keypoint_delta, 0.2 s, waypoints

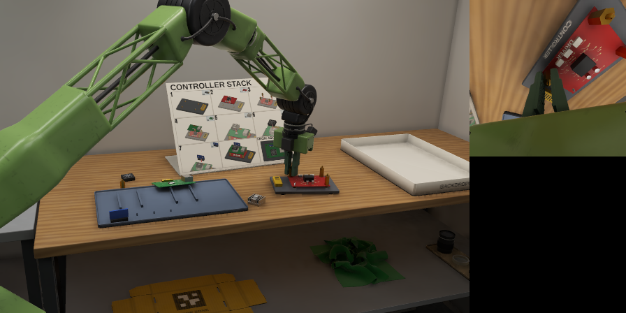R 181 557 1413, -1 100 0, 82 1 -58, 12. Base. Camera 1402, 1 33 94, 100 -2 0

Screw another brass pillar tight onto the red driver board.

R500498500486500506514500495 B500500500
